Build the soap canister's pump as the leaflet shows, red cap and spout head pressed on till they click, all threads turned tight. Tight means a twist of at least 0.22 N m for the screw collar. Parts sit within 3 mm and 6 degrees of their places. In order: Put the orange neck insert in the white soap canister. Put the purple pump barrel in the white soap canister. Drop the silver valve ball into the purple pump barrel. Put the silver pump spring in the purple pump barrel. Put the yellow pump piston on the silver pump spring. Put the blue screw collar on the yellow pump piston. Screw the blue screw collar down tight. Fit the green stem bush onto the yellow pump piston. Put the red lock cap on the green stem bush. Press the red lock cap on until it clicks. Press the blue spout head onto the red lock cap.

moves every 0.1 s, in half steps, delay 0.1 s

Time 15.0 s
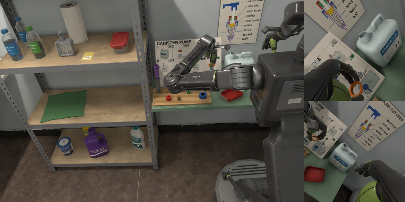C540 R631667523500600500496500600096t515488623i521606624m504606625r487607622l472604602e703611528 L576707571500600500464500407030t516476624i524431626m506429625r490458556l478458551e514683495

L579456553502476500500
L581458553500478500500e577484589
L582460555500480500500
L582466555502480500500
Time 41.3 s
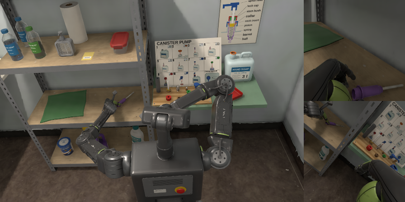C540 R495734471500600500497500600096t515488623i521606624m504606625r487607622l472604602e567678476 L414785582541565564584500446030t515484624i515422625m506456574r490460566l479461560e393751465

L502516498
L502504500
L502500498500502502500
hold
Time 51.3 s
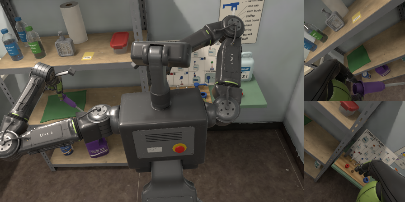C540 R496667471500600500497500600096t515488623i521606624m504606625r487607622l472604602e568611476 L382674473494600498526500403011t516472624i516437626m507455563r490457556l478458551e370654383

B510471501
B513464501
B515459500
B516453501
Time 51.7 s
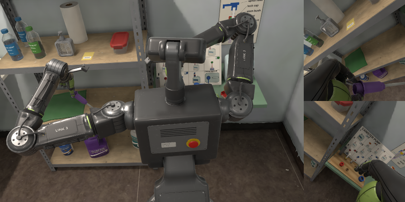C540 R510667476500600500496500600096t515488623i521606624m504606625r487607622l472604602e581611481 L396674478494600498526500403011t516472624i516437626m507455563r490457556l478458551e382654387

B518448501
B520444501
B521440501
B522437501
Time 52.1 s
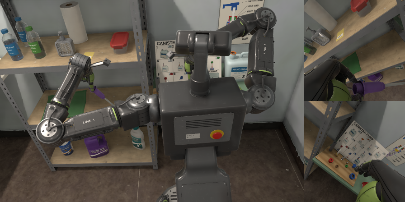C540 R533667485500600500496500600096t515488623i521606624m504606625r487607622l472604602e601611490 L418674486494600498526500403011t516472624i516437626m507455563r490457556l478458551e403654395

B523434501
B524433501
B524432502
B524432502
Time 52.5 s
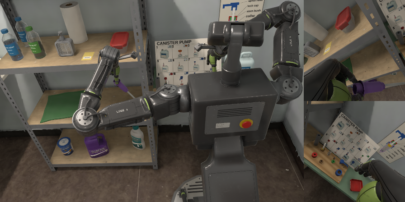C540 R561667497500600500496500600096t515488623i521606624m504606625r487607622l472604602e629611501 L446674497494600498526500404011t516472624i516437626m507455563r490457556l478458551e431654406

B523433501
B523434501
B522436501
B521440501
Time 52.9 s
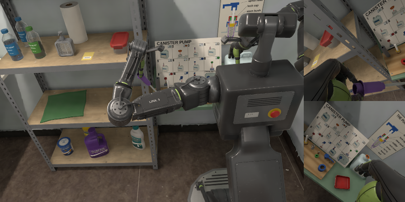C540 R589667508500600500495500600096t515488623i521606624m504606625r487607622l472604602e657611513 L474674508494600498527500404011t516472624i516437626m507455563r490457556l478458551e460654416

B520444501
B519448501
B517453501
B515458501
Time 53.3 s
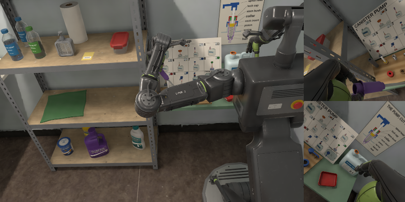C540 R612667518500600500495500600096t515488623i521606624m504606625r487607622l472604602e681611523 L498674517494600498527500404011t516472624i516437626m507455563r490457556l478458551e484654426

B512464501
B510471500
B508478500
B506484500
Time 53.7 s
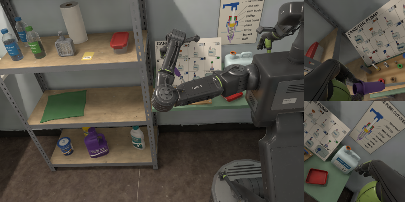C540 R627667523500600500495500600096t515488623i521606624m504606625r487607622l472604602e696611529 L512674523493600498527500404011t516472624i516437626m507455563r490457556l478458551e500654432

B503492501
hold
hold
hold
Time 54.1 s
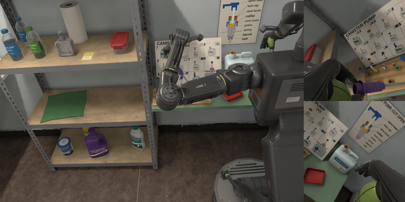C540 R629667525500600500495500600096t515488623i521606624m504606625r487607622l472604602e701611531 L515674524494600498527500404011t516472624i516437626m507455563r490457556l478458551e504654434

hold
hold
hold
hold
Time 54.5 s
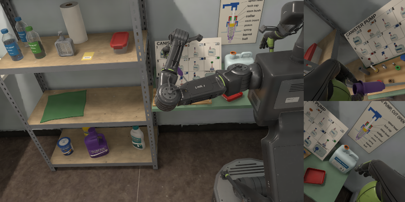C540 R629667525500600500495500600096t515488623i521606624m504606625r487607622l472604602e701611531 L515674524494600498527500404011t516472624i516437626m507455563r490457556l478458551e504654434

hold
L512484524500502502500
L525470548499504506500
L540460571497508508500
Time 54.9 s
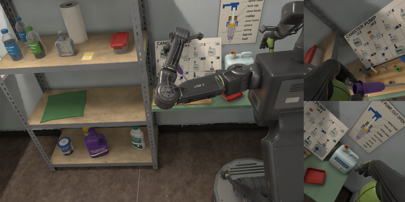C540 R629667524500600500495500600096t515488623i521606624m504606625r487607622l472604602e701611531 L516672527493600498526500404011t516472624i516437626m507455563r490457556l478458551e503654436

L552456581496510510500
L562458583498510512500
L569460579498510514500
L575462574498512514500e524490643
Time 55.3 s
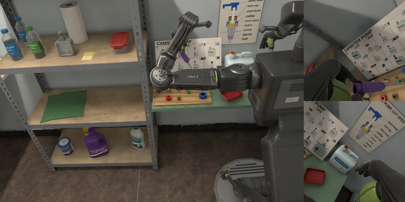C540 R629667525500600500495500600096t515488623i521606624m504606625r487607622l472604602e701611531 L527663544485599497520500402011t516472624i516437626m507455563r490457556l478458551e499654465

L580464569498512514500e533486629
L583468564500512514500e543474614
L587472562500514514500e546460594
L592474561500514514500e549442576
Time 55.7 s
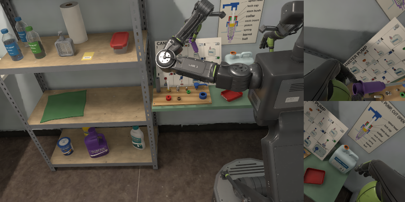C540 R629667525500600500495500600096t515488623i521606624m504606625r487607622l472604602e701611531 L543657559475597497511500401011t516472624i516437626m507455563r490457556l478458551e506651494

L592478557500512514500e551434563
L595480553502512514500e558430556
L598482550502514514500e564438555
L598486548502514512500e572456558
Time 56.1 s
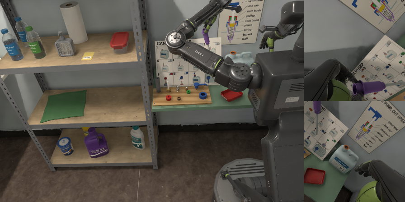C540 R629667525500600500495500600096t515488623i521606624m504606625r487607622l472604602e700611531 L563652572464593499501500400011t516472624i516437626m507455563r490457556l478458551e518637510

L600488548502514512500e580468561
L600492546502512512500e584476558
L600494544502512512500e589480552
L601498542502512512500e590486546
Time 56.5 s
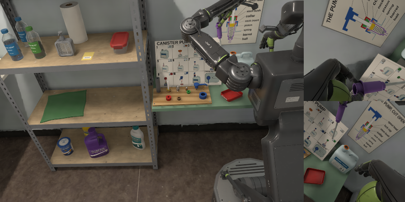C540 R629667525500600500495500600096t515488623i521606624m504606625r487607622l472604602e700611531 L584650583455589504492500400011t516472624i516437626m507455563r490457556l478458551e535628522

L601500540502512510500e593488541
L593508539502510510500e588494534
L581512537503508509500e581500527
L562514532503506507500e562504518
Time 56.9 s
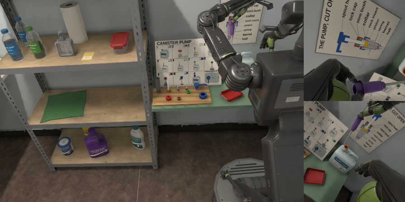C540 R629667525500600500495500600096t515488623i521606624m504606625r487607622l472604602e700610531 L604651592448585508484499401011t516472624i516437626m507455563r490457556l478458551e555626531

L541514523503506505500
L519506511
hold
hold
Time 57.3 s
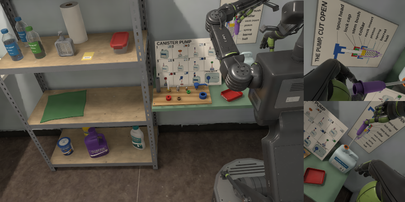C540 R629667525500600500495500600096t515488623i521606624m504606625r487607622l472604602e700611531 L612654597446583511481500402011t516472624i516437626m507455563r490457556l478458551e565627534

hold
L500510498501500504500
L500524498501500508500
L500542498501500506500
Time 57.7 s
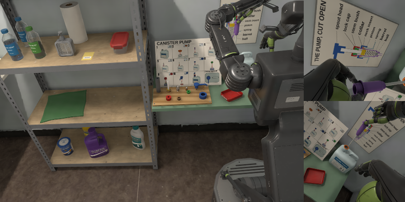C540 R629667525500600500495500600096t515488623i521606624m504606625r487607622l472604602e700611531 L611656597444582511481500402011t516472624i516437626m507455563r490457556l478458551e565627534

L498556498
L498568498
L498572498
L500572498e496534510
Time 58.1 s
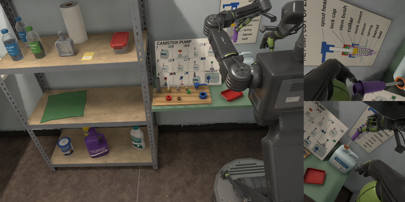C540 R629667525500600500495500600096t515488623i521606624m504606625r487607622l472604602e700611531 L611669597443581512481500402011t516472624i516437626m507455563r490457556l478458551e564633536

L500570498e497530508
L500558498
L498546498
L500524498
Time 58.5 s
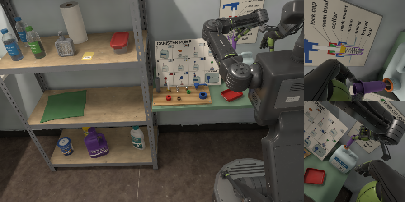C540 R629667525500600500495500600096t515488623i521606624m504606625r487607622l472604602e700611531 L611683597443581511481500402011t516472624i516437626m507455563r490457556l478458551e563640538

hold
hold
hold
L496506501493500495500
L491512505487500490500
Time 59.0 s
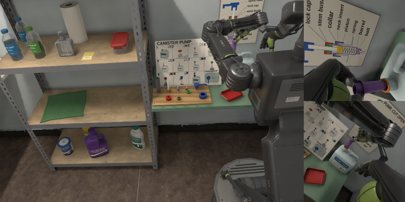C540 R629667525500600500495500600096t515488623i521606624m504606625r487607622l472604602e700611531 L611685597443581511481500402011t516472624i516437626m507455563r490457556l478458551e563642538

L491512505491500493500
L494508499499500496500
L494504489511506496500
L493500479521514497500
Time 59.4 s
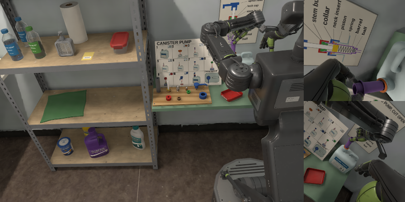C540 R629667525500600500495500600096t515488623i521606624m504606625r487607622l472604602e700611531 L610688598447585507481496402011t516472624i516437626m507455563r490457556l478458551e561644538

L504502476523518508500
L517504480515518519500
L525504496500518524500
L522504512484518522500
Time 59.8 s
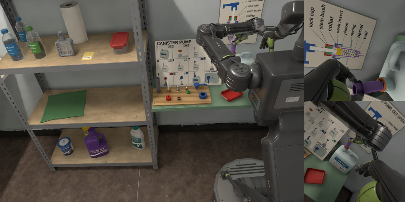C540 R629667525500600500495500600096t515488623i521606624m504606625r487607622l472604602e700611531 L611688595445580525469508405011t516472624i516437626m507455563r490457556l478458551e556644537

L509504522476518508500e512492502
L493500521477518492500
L476496510487518480500
L470496495500518476500
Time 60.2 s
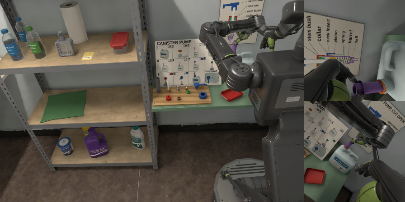C540 R630667525500600500495500600096t515488623i521606624m504606625r487607622l472604602e700610531 L613689599443579521456493410011t515472624i516437626m507455563r490457556l478458551e558642538

L478496482515518482500
L492498474523518494500
L508502477519518507500
L518504487510518516500
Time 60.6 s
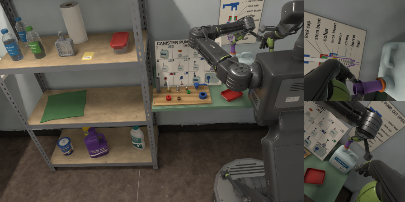C540 R629667525500600500495500600096t515488623i521606624m504606625r487607622l472604602e700610531 L609689596457583534444505417011t516472624i516437626m507455563r490457556l478458551e544646533

L518502499498518516500
L511500506490518511500
L501502506492518501500
L494504501495518493500
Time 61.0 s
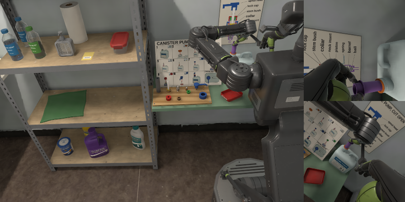C540 R629667525500600500495500600096t515488623i521606624m504606625r487607622l472604602e700610531 L612690596454579541433499426011t516472624i516437626m507455563r490457556l478458551e546645533

L492502497
L496498497500504498500
hold
hold
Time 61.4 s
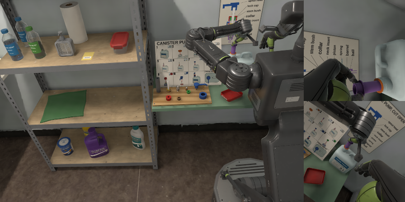C540 R629667525500600500495500600096t515488623i521606624m504606625r487607622l472604602e700610531 L611691596460581543427500432011t516472624i516437626m507455563r490457556l478458551e542646532

hold
hold
L502510498500486500500
L502522498502474500500e530504515
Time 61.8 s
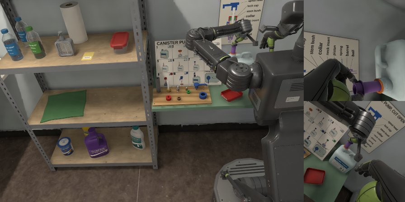C540 R629667525500600500495500600096t515488623i521606624m504606625r487607622l472604602e700610531 L611691597460581543427500432011t516472624i516437626m507455563r490457556l478458551e542646532

L504530501502470500500e538506518
L504528501502468500500
L504528501500468500500
L504530499500468502500
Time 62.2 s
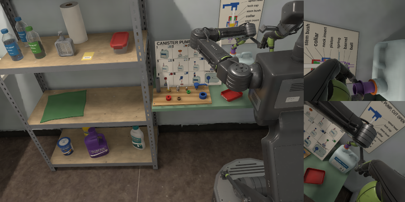C540 R629667525500600500495500600096t515488623i521606624m504606625r487607622l472604602e700610531 L611696597452581534443501418011t516472624i516437626m507455563r490457556l478458551e548648535

L502526500502470502500
L502522498502476500500
L502512498500486500500
hold
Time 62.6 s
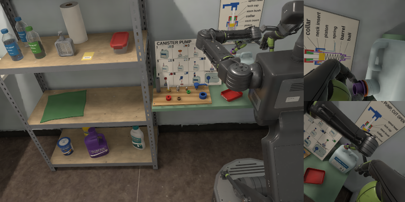C540 R629667525500600500495500600096t515488623i521606624m504606625r487607622l472604602e700611531 L612703597445580523462501407011t516472624i516437626m507455563r490457556l478458551e556652538

L500498498
hold
Lt501488497i501513495
Lt500496499i500505499
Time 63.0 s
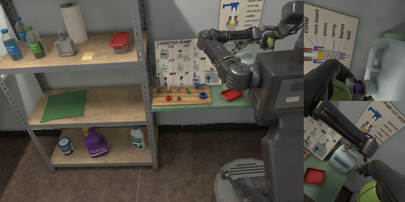C540 R629667525500600500495500600096t515488623i521606624m504606625r487607622l472604602e700611531 L612703596445580522464500407011t516472624i516437626m507455563r490457556l478458551e557652539

L500496498t500501500i500499500
Lt500503500i500497500
Lt500505500i500495500
Lt500507500i500491500m500501505r500502503l500502504
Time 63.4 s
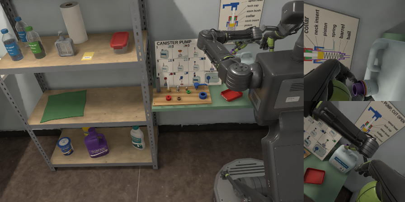C540 R629667525500600500495500600096t515488623i521606624m504606625r487607622l472604602e700611531 L612703596445580522464500407015t516475625i516435626m507455563r490457556l478458551e557652539

Lt499504500i499493500m500502507r500501503l500501503
Lm500501508r500502506l501502506
Li499500500m500500506l501501503
L500496498t500499500m500500505l500500502
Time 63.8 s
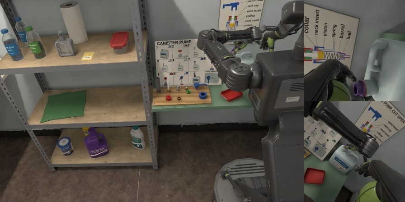C540 R629667525500600500495500600096t515488623i521606624m504606625r487607622l472604602e700611531 L612703596445580522464500407022t515479625i515427626m507457570r490459561l478460555e557652539

L500486498499500496500m500500502r500500502l500500502
L498472498497500491500m500500502r500500502
L497462495495500483500r500500502
L497458493490500474500r500500502l501500502
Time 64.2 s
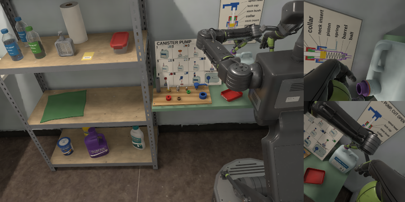C540 R629667525500600500495500600096t515488623i521606624m504606625r487607622l472604602e700611531 L612700596448583520464500407021t515479625i515428626m507457574r490459564l478461558e556651538

L495462491490500474500
L496470489491500478500
L499482492496500487500
Lr500501501e494494497
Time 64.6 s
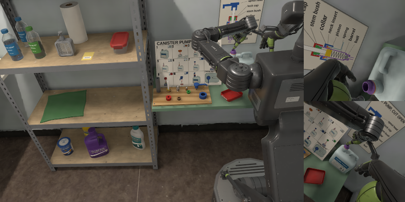C540 R629667525500600500495500600096t515488623i521606624m504606625r487607622l472604602e700611531 L611693595463592514464500407021t515479625i515428626m507457574r490459565l479461559e549650536

hold
hold
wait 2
L500500498
hold
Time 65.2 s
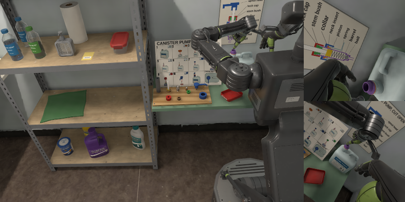C540 R629667525500600500495500600096t515488623i521606624m504606625r487607622l472604602e700611531 L612693595464592514464501407021t515479625i515428626m507457574r490460566l479461559e549649535

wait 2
Lt500501500i500498500
Lt499508501i501490501m499499511
Lt499520501i503479501m498488532
Lt500528499i507473499m497457547
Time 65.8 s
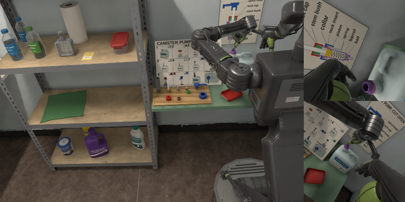C540 R629667525500600500495500600096t515488623i521606624m504606625r487607622l472604602e700611531 L612693595464592514464501407024t515480625i515425626m506457577r490460566l479461559e549649535

Lt501526497m498443538
Li506487497m502451518
Lm503474503
Lt500502500m502490500
